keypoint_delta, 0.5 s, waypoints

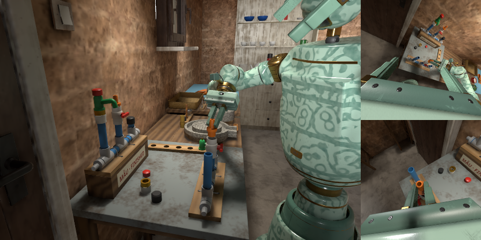R 108 245 714, -40 68 -61, -84 1 55, 16. L 200 -43 445, -57 73 37, 12 -36 92, 110. Base. Camera 1242, 0 31 95, 100 1 0

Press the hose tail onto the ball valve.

R502517505486502511514502493 L500500501499500499499500499 B500500500
